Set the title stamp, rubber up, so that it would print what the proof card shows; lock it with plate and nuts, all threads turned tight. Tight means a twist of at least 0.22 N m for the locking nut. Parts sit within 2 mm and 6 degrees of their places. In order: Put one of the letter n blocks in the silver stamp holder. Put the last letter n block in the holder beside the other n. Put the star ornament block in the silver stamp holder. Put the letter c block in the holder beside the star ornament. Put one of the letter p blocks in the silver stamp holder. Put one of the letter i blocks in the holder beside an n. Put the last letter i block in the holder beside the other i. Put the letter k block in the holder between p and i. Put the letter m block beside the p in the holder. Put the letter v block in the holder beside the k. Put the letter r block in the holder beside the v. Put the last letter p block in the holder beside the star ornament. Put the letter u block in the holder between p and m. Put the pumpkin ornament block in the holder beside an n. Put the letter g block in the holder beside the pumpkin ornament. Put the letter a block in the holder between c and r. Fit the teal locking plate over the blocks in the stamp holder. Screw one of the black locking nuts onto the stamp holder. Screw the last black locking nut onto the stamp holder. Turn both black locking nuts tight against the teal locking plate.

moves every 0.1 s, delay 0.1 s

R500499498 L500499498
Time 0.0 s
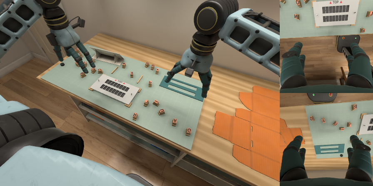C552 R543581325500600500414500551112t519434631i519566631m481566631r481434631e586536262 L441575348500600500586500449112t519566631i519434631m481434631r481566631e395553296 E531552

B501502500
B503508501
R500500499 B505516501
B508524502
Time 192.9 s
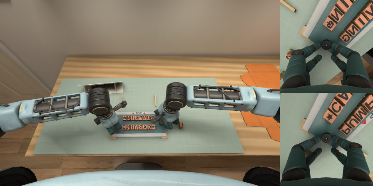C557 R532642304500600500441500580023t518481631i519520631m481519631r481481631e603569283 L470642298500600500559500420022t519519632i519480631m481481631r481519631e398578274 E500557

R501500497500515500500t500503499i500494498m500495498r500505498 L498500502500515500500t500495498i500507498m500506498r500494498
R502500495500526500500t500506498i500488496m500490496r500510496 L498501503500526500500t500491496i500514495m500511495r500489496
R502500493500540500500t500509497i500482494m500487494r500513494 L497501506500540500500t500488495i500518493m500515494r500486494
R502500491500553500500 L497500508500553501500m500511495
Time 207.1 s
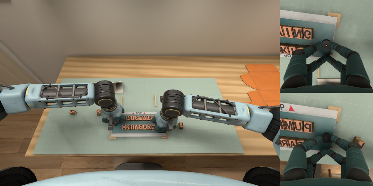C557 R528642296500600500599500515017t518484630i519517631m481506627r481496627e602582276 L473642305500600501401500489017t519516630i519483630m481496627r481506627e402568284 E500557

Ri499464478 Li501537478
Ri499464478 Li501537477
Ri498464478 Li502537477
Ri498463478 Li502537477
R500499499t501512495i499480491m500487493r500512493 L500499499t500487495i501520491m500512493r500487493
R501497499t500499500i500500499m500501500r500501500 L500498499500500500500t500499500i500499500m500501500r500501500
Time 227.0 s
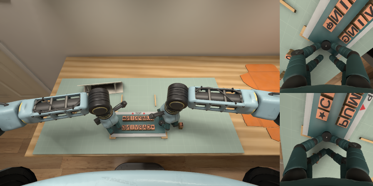C557 R532642302500600499468501595017t519484630i519517630m481505627r481495627e604571282 L470642298500600500560500420020t519518631i519481631m481486630r481514630e397577275 E500557

Ri495463477 Li500535480m500523485r500477485
Ri495463477 Lt500476488i500535479m500523485r500477485
Ri495463477 Li500535480
Ri495463477
Ri495463477
Ri496463477 L499500499500503500500
Ri496463477 L498500500500508500500
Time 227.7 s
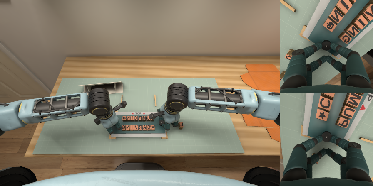C557 R532642302500600499468501595017t519484630i519517630m481505627r481495627e604571281 L470642298500600500560500420017t519516630i519483630m481495626r481505626e397577274 E500557

Ri496463477 L498500501500513500500
Ri496463477 L497500501500516500500
Ri496463477 L498500502500517500500
Ri496463477 L498500502500517500500
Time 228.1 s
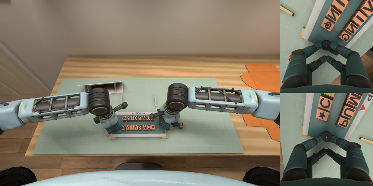C557 R532642302500600499468501595017t519484630i519517630m481505627r481495627e604571281 L469642298500600500550500413017t519516630i519483630m481495626r481505626e397576275 E500557

Ri496463477 L498500501500514500500
Ri496463477 L497500500500509500500
Ri496463477
Ri496463477
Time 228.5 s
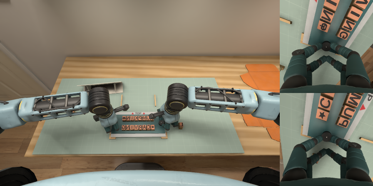C557 R532642302500600499467501595017t519484630i519517630m481505627r481495627e603571281 L469642299500600501535501406016t519516630i519483630m481495626r481505626e397576275 E500557

Ri496463477
Ri496463477
Ri496463477 L496500499500501500500
Ri496463477 L496500499500505500500
Ri496463477 L496500500500509500500
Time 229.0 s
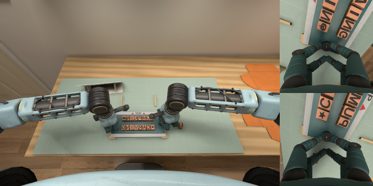C557 R532642302500600499468501595017t519484630i519517630m481505627r481495627e603571281 L469642299500600501533501406016t520516630i519483630m481495626r481505626e397576275 E500557

Ri496463477 L496500501499513500500
Ri496463477 L496500501499514500500
Ri496463476
Ri496463476 L496500499500506500500
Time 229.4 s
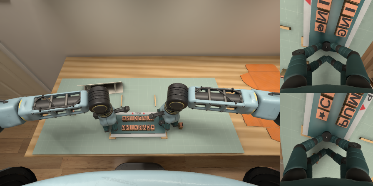C557 R532642302500600499468501595017t519484630i519517630m481505627r481495627e603571281 L469642299500600500521500402016t520516630i519484630m481495626r481505626e397575276 E500557

Ri496463476 L496500499
Ri496463477
Ri496463477
Ri497463477
Ri497463477 Lt499488496i500519492m500512494r500488494
Ri497463477 L496498498500500500500t500501500i500499500m500499500r500499500
Ri497463477 L496497498500495500500t500502500i500498500m500498500r500502500
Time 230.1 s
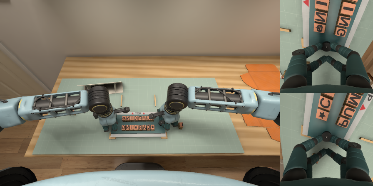C557 R532642302500600499468501595017t519484630i519517630m481505627r481495627e603571281 L469642300500600500518500402016t520516630i519484630m481495626r481505626e397575276 E500557

Ri497463477 L497498497500487500500t500504500i500496500m500496500r500504500
Ri497463477 L499498495500475500500
Ri497463477 L501499493500463500500e501504498
Ri497463477 L502500494500463500500m500496501r500505501
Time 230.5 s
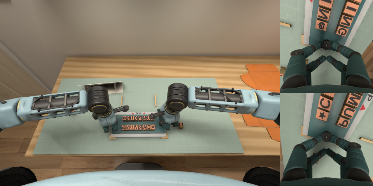C557 R533642302500600499468501595017t519484630i519517630m481505627r481495627e604571281 L469642299500600500526500403024t520520630i519480631m481492627r481508627e397575275 E500557

Ri497463477 L502502495500475500500t499500500m500492502r500508502
Ri497463477 Lt498501500i500499500m500490503r500510503
Ri497463477 Lt498501501m500491503r500509503
Ri497463477 Lm500494502
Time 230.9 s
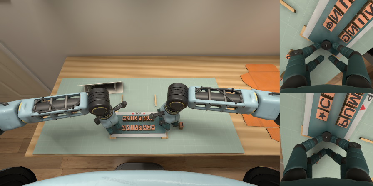C557 R532642302500600499468501595017t519484630i519517630m481505627r481495627e604571281 L470642297500600500559500419026t520521630i519479631m481485629r481515629e397577275 E500557

Ri497463476 L499500500m500496501r500504501
Ri497463476 Lt500501500r500502501
Ri497463476
Ri497463477 Lt500495500i500504501m500503501r500496501
Ri497463477 L499500499t500495500
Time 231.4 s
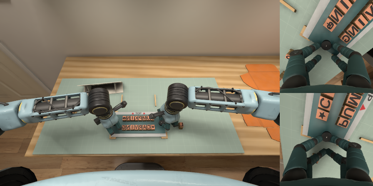C557 R532642302500600499468501595017t519484630i519517630m481505627r481495627e604571281 L470642298500600500559500420028t519522631i519478631m481479630r481522631e397577275 E500557

Ri497463476 L498500499i500504500m500504500r500495500
Ri497463476 L498501499t501500500i500506500m500505500r500494500
Ri497463476 Lt500500499i500501500m500505500r500495500
Ri497463477 Lt500498499i500502499m500501499r500498499
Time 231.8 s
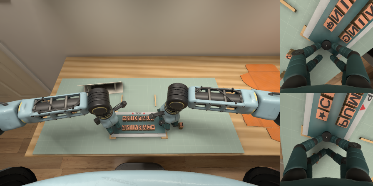C557 R532642302500600499468501595017t519484630i519517630m481505627r481495627e604571282 L469642298500600500559500420022t519519631i519481631m481482631r481517631e397576275 E500557

Ri497463477 L499501498t500488496i500515494m500513494r500486494
Ri497463476 Lt500479491i500528486m500525486r500474485
Ri497463476 Lt500474488i500536479m500532480r500468479
Ri497463476 Lt500476488m500524485r500477484
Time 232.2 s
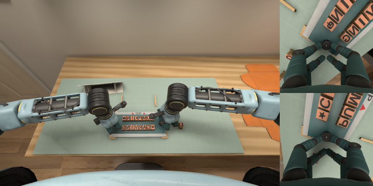C557 R532642302500600499468501595017t519484630i519517630m481505627r481495627e604571281 L469642297500600500559500420018t519517630i519483631m481493627r481505627e397576274 E500557

Ri497463477 Li500536479r500477485
Ri498463477
Ri498463476
Ri498463476 L499500500500502500500
Ri498463476 L498500500500508500500
Ri498463476 L498500501500513500500
Ri498463476 L497500502500516499500
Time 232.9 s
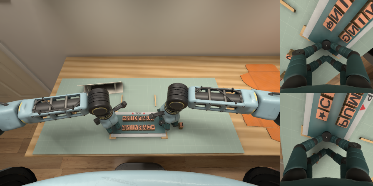C557 R532642302500600499468501595017t519484630i519517630m481505627r481495627e604571281 L469642298500600500557500418017t519517630i519483630m481494627r481504627e397576275 E500557

Ri498463476 L498500502500516499500
Ri498463476 L498500502500517500500
Ri498463477 L498500501500514500500
Ri498463477
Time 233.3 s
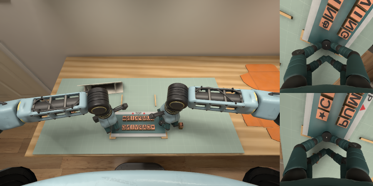C557 R532642302500600499468501595017t519484630i519517630m481505627r481495627e604571282 L469642298500600500542500409018t520517630i519483631m481494627r481504627e397575275 E500557

Ri498463477
Ri498463476 L497500499500502500500
Ri498463476
Ri498463476
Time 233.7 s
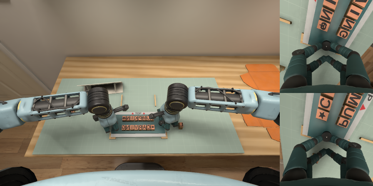C557 R532642302500600499468501595017t519484630i519517630m481505627r481495627e603571281 L469642299500600501534500406017t520516630i519483630m481494627r481504627e397575275 E500557

Ri498463476 L497500499500501500500t498477489i501535479
Ri498463476 L497500499500505500500i501535479
Ri498463476 L496500500500510500500i502535479
Ri498463476 L496500501500514500500i502535479
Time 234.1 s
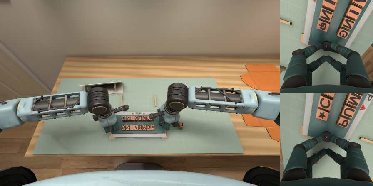C557 R532642302500600499468501595017t519484630i519517630m481505627r481495627e603571281 L469642299500600501532501405017t520517630i519483630m481494627r481504627e397575275 E500557

Ri498463477 L496500501500515500500i502535479
Ri498463477 L496500501500512500500i502535479
Ri498463476 Li502535479
Ri498463476 Li502535479
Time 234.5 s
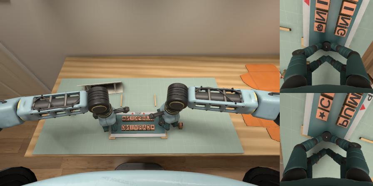C557 R532642302500600499468501595017t519484630i519517630m481505627r481495627e603571281 L469642299501600501519501402017t520516630i519483630m481494627r481504627e396574276 E500557

Ri498463476 Li502535479
Ri498463476 L496500499i502535479
Ri499463476 Li502536479
R498499499t500512496i499479491m500487493r500513493 Lt499488495i501520491m500512493r500488493
Rt499500500i500501500m500501500r500501500 L496499499t500499500i500500499m500501500r500501500
R498498499t500498500i500502500m500502500r500498500 Lt500502500i500498500m500498500r500502500
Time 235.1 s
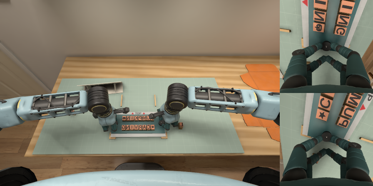C557 R532642302500600499468501595017t519484631i519517630m481505627r481494627e603571281 L469642300501600501515501401017t520517630i519483630m481494627r481505627e396574276 E500557

Rt500496500i500504500m500504500r500496500 L497498499t500504500i500496500m500496500r500504500
R499497499t500492500i500508500m500513501r500488501 L498497499t500508500i500493500m500488502r500512502
R500494499t500491500i500510500m500515502r500486502 L500494499t499509500i500493500m500486503r500515503
R500488499t500494500i500505500m500514503r500486503 L500488499t499504500i500496500m500487503r500514503
